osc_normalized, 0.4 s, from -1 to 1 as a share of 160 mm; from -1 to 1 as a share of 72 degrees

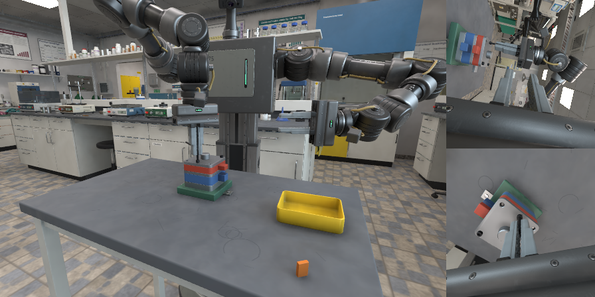R 447 5 126, 0 0 -100, 69 -73 0, 4. L 402 226 200, 26 -97 0, 0 0 100, 24. Camera 987 234 267, -94 -27 -23, -27 96 0

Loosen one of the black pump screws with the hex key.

[0.007, -0.005, 0.000, 0.004, 0.000, 0.143, 1.00, 0.000, 0.000, 0.000, 0.000, 0.000, 0.000, 0.56]
